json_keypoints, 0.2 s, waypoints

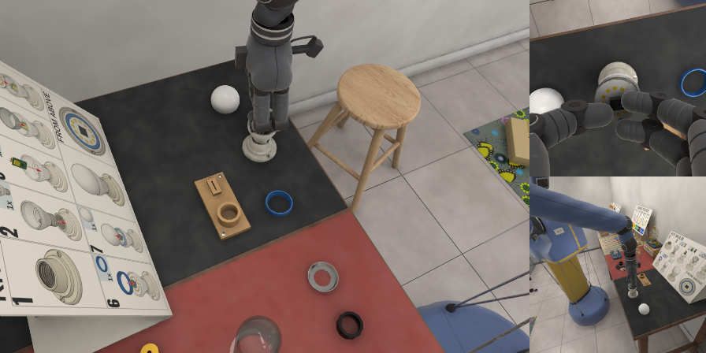R 787 -69 99, 0 0 -100, -58 82 0, 4, tips 0 -16 159, 15 13 161, -15 9 159. Camera 639 402 664, 14 -53 -84, -92 -39 9
{"arm": {"points": [787.7, -68.9, 218.5, 794.4, -78.8, 98.5, 780.2, -58.8, 98.6], "thumb": [0.0, -16.3, 158.8], "index": [15.2, 12.6, 161.0], "middle": [-15.2, 8.7, 159.0]}}

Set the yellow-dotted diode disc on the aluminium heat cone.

{"arm": {"points": [787.2, -66.6, 214.1, 792.7, -74.4, 94.1, 780.6, -58.5, 94.2], "thumb": [0.0, -14.6, 157.4], "index": [15.2, 9.3, 159.6], "middle": [-15.2, 8.5, 158.8]}}
